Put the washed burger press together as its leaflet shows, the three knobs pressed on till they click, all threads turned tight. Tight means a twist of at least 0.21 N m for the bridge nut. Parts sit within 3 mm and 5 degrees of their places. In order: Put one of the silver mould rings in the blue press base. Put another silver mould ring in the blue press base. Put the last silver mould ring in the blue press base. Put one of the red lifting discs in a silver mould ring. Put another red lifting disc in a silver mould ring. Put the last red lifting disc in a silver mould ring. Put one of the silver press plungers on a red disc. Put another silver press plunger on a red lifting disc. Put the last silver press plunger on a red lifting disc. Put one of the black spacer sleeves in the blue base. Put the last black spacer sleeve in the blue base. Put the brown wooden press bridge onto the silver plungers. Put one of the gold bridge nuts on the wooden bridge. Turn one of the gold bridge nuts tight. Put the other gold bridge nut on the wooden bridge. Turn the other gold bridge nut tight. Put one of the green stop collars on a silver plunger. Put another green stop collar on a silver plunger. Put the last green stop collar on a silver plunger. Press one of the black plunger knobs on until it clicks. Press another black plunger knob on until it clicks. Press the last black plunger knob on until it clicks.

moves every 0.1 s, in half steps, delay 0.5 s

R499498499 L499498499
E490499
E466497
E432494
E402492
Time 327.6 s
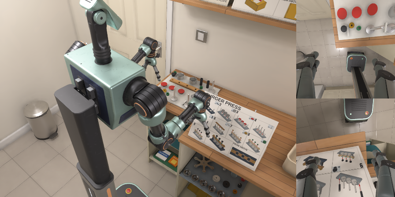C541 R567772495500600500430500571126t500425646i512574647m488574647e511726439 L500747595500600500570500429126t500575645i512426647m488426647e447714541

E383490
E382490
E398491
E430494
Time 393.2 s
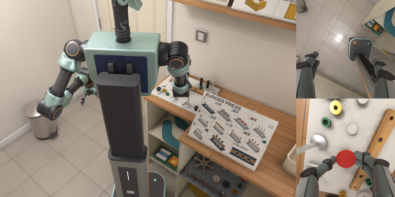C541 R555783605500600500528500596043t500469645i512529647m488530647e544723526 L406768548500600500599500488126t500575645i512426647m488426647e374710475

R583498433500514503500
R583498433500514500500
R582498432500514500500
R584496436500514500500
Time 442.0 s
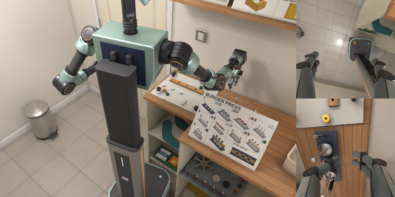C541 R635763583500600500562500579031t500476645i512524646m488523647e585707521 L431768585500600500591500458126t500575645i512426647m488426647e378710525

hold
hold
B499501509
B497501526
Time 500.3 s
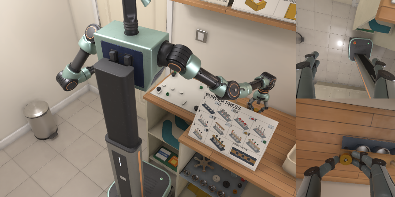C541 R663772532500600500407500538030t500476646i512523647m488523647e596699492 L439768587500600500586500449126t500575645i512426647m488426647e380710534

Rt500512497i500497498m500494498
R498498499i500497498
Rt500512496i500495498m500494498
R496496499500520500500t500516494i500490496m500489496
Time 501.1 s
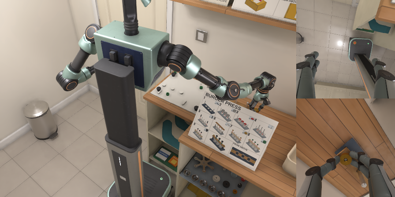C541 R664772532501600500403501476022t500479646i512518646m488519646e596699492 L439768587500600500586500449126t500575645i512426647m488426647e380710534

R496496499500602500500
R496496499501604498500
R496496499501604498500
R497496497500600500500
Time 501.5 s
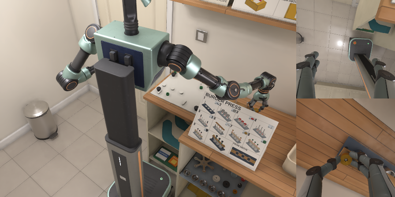C541 R664772532500600500400500506020t500480646i512517646m488518646e596699492 L439768587500600500586500449126t500575645i512426647m488426647e380710534

R497496497500602500500
R497496497501600498500
R495496497501602498500
R495496497500602500500
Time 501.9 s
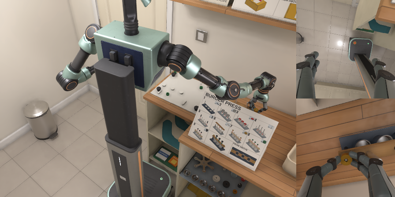C541 R663772531500600500433500574019t500481645i512516646m488518646e596699492 L439768587500600500586500449126t500575645i512426647m488426647e380710534

R497496497500604500500
R497496497500592500500
R495496497500574500500
R495496497500562500500
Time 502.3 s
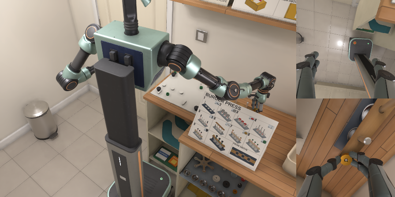C541 R663772532500600500513500599019t500481645i512516646m488518646e595700491 L439768587500600500586500449126t500575645i512426647m488426647e380710534

R495496497500558500500
R495496497500556500500t500528486m500475489
R495496495499554502500
R495496495499556502500
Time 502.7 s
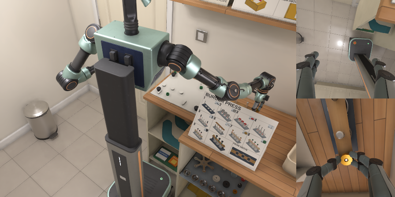C541 R663772532500600500577500564019t500481645i512516646m488518646e595700491 L439768587500600500586500449126t500575645i512426647m488426647e380710534

R495496497500556500500
R495496497500558500500
R493496494500556500500
R493496494500556500500
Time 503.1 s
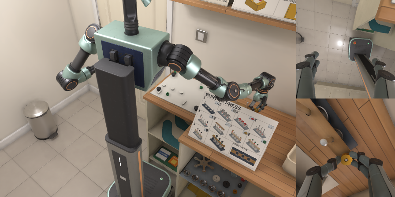C541 R663772532501600500597499525019t500482645i512517646m488518646e595700491 L439768587500600500586500449126t500575645i512426647m488426647e380710534

R493496496499556502500
R493496496499556502500
R493496496499556502500
R493496496500556500500
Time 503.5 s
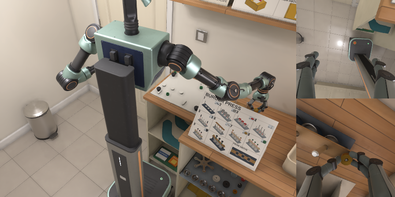C541 R663772532501600500599499487019t500481645i512517646m488518646e595700491 L439768588500600500586500449126t500575645i512426647m488426647e380710534

R493496496500556500500
R493496496500550500500
R493496496499536502500
R493496496499524502500
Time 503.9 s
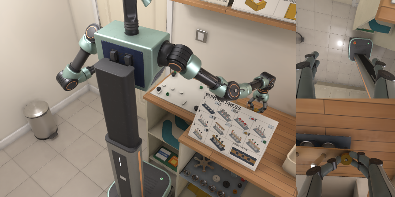C541 R663772532501600500582500443019t500481645i512517646m488518646e595700491 L439768587500600500586500449126t500575645i512426647m488426647e380710533

R495496497500520500500
R496496499500496500500
hold
hold
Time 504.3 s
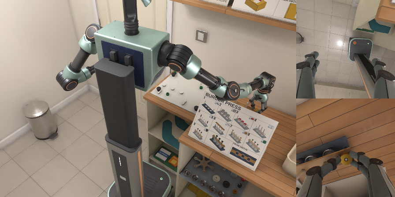C541 R663772532501600500553500415019t500481645i512517646m488517646e595700491 L439768587500600500586500449126t500575645i512426647m488426647e380710534

hold
hold
R496494499t500522491i500483493m500482492
Rt500508498i500494498m500493498
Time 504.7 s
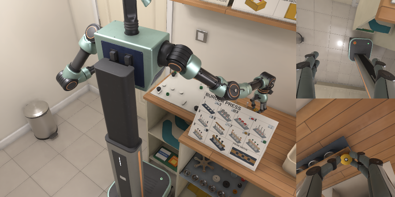C541 R663772532500600500545500411019t500481645i512517646m488517646e595700492 L439768587500600500586500449126t500575645i512426647m488426647e380710534

Rt500499500i500501500m500501500
Rt500498500i500502500m500502500
Rt500497499i500503500m500503500
R496496499t500497500i500503500m500504500
Rt500497500i500503500
Rt500503500i500497500m500496500
Rt500505500i500495500
hold
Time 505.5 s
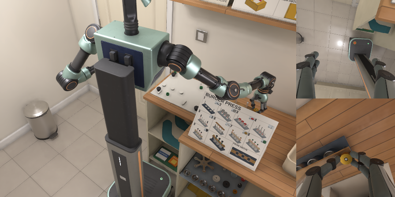C541 R663772532500600500547500412023t500479646i512519647m488519647e596699492 L439768587500600500586500449126t500575645i512426647m488426647e380710534

R496498499t500502500i500500499m500499500
Rt500510496i500492497m500492497
Rt500521490i500483493m500484493
Rt500529485i500475490m500476490
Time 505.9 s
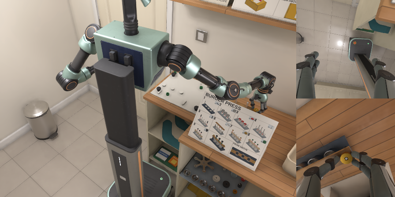C541 R663771532500600500547500412028t500476645i512522647m488522647e596699492 L439768587500600500586500449126t500575645i512426647m488426647e380710534

hold
hold
Rm500478491
hold
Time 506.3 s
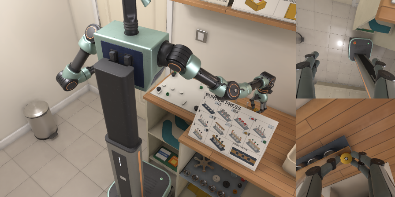C541 R663772532500600500547500412022t500480646i512520647m488519647e595700492 L439768587500600500586500449126t500575645i512426647m488426647e380710534

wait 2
R496494501500510500500
R496494501500518500500
R494494500502522501500
R494494500502522501500
R496494501500522500500
R496496499500500500500
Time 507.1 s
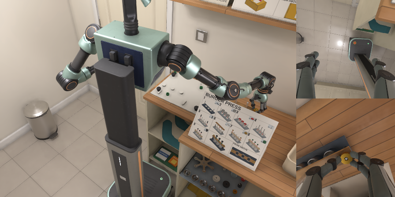C541 R663772532500600500547500412019t500482644i512518646m488517646e595700492 L439768587500600500586500449126t500575645i512426647m488426647e380710534

hold
hold
hold
hold
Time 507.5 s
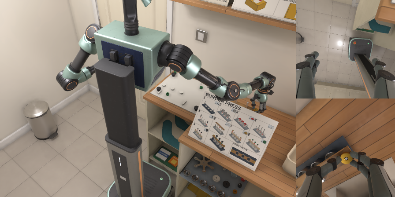C541 R663772532500600500533500406019t500482644i512519646m488517646e595700491 L439768587500600500586500449126t500575645i512426647m488426647e380710534

R496496499500506500500
R496496501500512500500
R496496501500510500500
hold
hold
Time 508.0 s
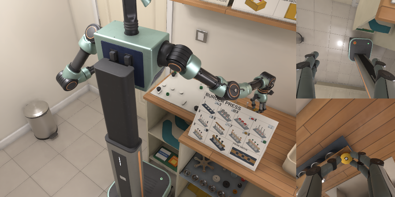C541 R663772532500600500534500406019t500482644i512519646m488517646e595700492 L439768587500600500586500449126t500575645i512426647m488426647e380710534

R496494499t500514494i500488496m500489496
Rt500501500i500499500m500499500
Rt500499500i500501500m500501500
Rt500498500i500502500m500502500
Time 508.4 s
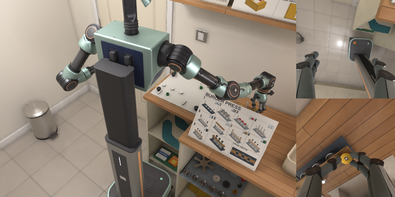C541 R663772532500600500529500404019t500482644i512519646m488517646e595700492 L439768587500600500586500449126t500575645i512426647m488426647e380710534

Rt500497500i500503500m500503500
R496496499
Ri500502499
R498492499t500498499i500502499m500503499
R498472501501496498500t500494500i500505500m500507500
R502454507501488498500m500507500
R515460531500468500500t500495501
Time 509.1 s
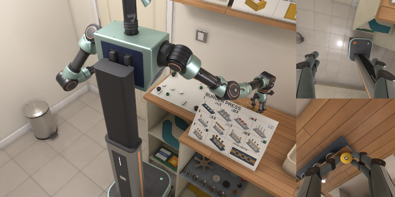C541 R663771532500600500529500404025t500479645i512522647m488520647e596699492 L439768587500600500586500449126t500575645i512426647m488426647e380710534

R524480558499446502500
R502500573500432500500
R470512569501432498500
R450516551501444498500
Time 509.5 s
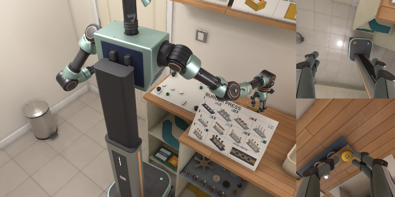C541 R663769533500600500529500404032t500476645i512525646m488523646e596699491 L439768587500600500586500449126t500575645i512426647m488426647e380710534

R447510530500460500500
R462504511500478500500
hold
R498500499
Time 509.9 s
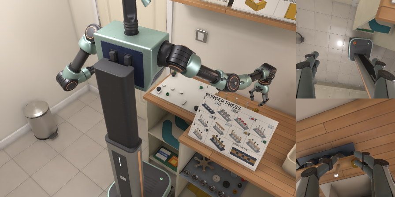C541 R665765545500600500567500426040t500471645i512528647m488528647e597695503 L439768588500600500586500449126t500575645i512426647m488426647e380710534

hold
hold
hold
hold
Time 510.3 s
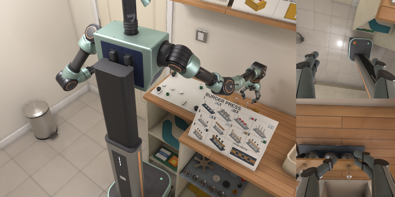C541 R656767551501600500583500445040t500471646i512528647m488528647e593701504 L439768587500600500586500449126t500575645i512426647m488426647e380710533

R499498496
hold
hold
hold
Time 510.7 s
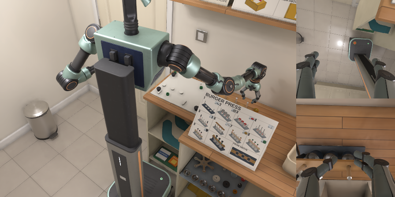C541 R657768552500600500583500444040t500471646i512528647m488528647e593701504 L439768588500600500586500449126t500575645i512426647m488426647e380710534

hold
B499503504
B495511517
B490521534
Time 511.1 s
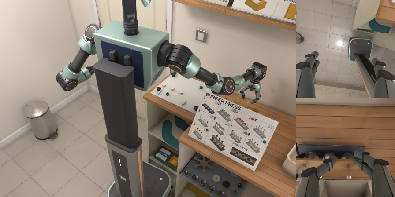C541 R657768551500600500583500444040t500471646i512528647m488528647e593701504 L439768587500600500586500449126t500575645i512426647m488426647e380710534

B485530550
B482537559
B481540563
B482538561
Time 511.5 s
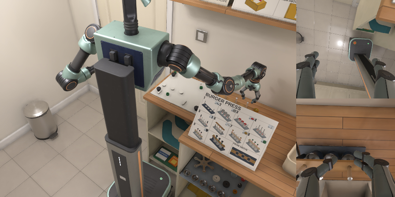C541 R656768553500600501584500445040t500471646i512528647m488528647e592701505 L438767587500600500587500450126t500575645i512426647m488426647e380710533

B484531552
B488524541
R512506495 B493513524
hold
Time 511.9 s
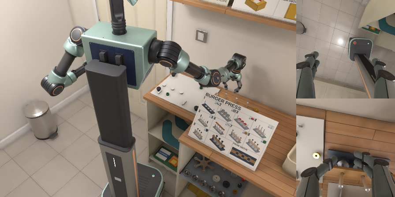C541 R630768583500600500591500459040t500471646i512528647m488528647e578701521 L409768581500600500593500464126t500575645i512426647m488426647e362709521

hold
hold
hold
hold
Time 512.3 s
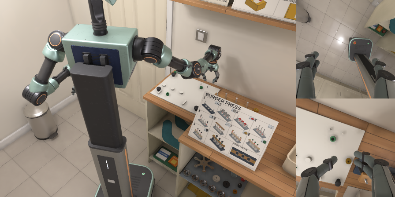C541 R603767604501600500596499472040t500471646i512528647m488528647e558701539 L385768573501600500597499477126t500575645i512426647m488426647e346710504

hold
hold
hold
hold
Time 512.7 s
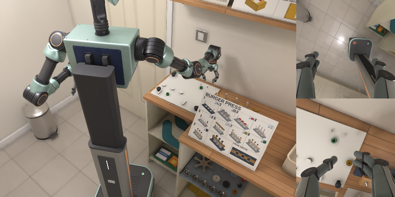C541 R603768606500600500596500473040t500471646i512528647m488528647e557701541 L385767572500600500598500479126t500575645i512426647m488426647e345710502

hold
R497518475500480500500
R494536451500458500500
R495548437500440500500
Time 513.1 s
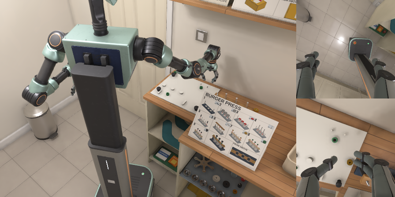C541 R602767605500600501596500473040t500471646i512528647m488528647e557701540 L384768571500600500598500479126t500575645i512426647m488426647e345710502

R496552433500428500500
R494554435500432500500
R496548443500446500500
R497526467500470500500
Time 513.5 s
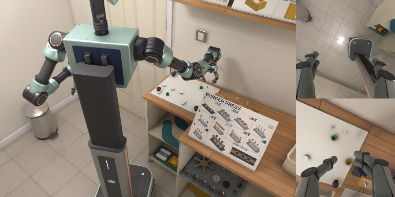C541 R602769604500600500598500479040t500471646i512528647m488528647e557702538 L384768572500600500598500479126t500575645i512426647m488426647e345710502

hold
R498498499
R498498499500500500500
hold
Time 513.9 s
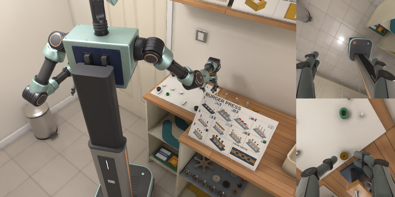C541 R601783588500600500595500533040t500471646i512528647m488528647e557707525 L384768571500600500598500479126t500575645i512426647m488426647e345710502

R498500499
R497512498
R495528497t500504500i500496500m500496500
R494532498t500505500i500495500m500495500
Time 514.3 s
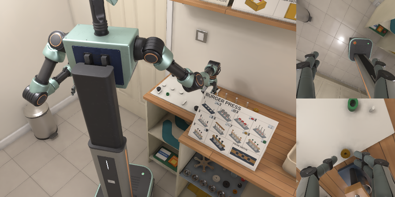C541 R601785586500600500591500540040t500471646i512528647m488528647e557708522 L384768572500600500598500479126t500575645i512426647m488426647e345710502

R497528498t500505500i500495500m500495500
R499516497t500505500i500495500m500495500
Rt500505500i500495500m500495500
Rt500505500i500495500m500495500
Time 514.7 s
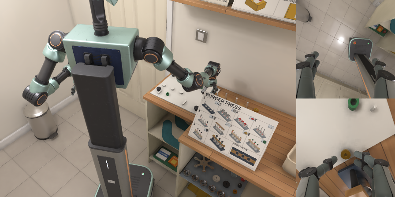C541 R601787586500600500591500540040t500471646i512528647m488528647e557708522 L384768572500600500598500479126t500575645i512426647m488426647e345710502

Rt500505500i500495500m500495500
Rt500501500i500499500m500499500
Rt500504499i500497499m500497499
Rt500509497i500494498m500494498
